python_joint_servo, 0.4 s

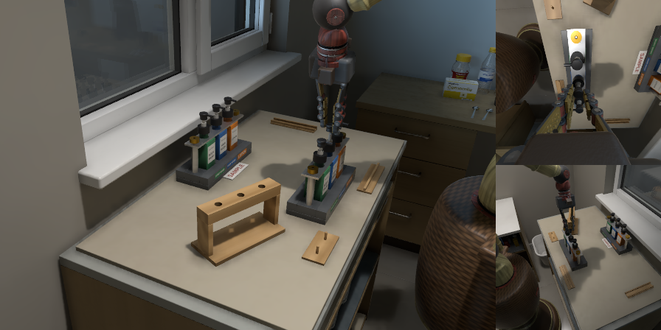R joints -39 -4 23 107 -17 61 -65, 413 219 226, 9 -25 -96, 93 38 -1, 20. Torso joints 167. Base. Camera -242 1075 655, 66 -59 -47, -66 -75 3
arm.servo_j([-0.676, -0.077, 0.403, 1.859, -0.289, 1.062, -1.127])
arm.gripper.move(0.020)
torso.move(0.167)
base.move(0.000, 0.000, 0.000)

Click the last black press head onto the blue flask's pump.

arm.servo_j([-0.644, -0.073, 0.426, 1.879, -0.263, 0.994, -1.162])
arm.gripper.move(0.012)
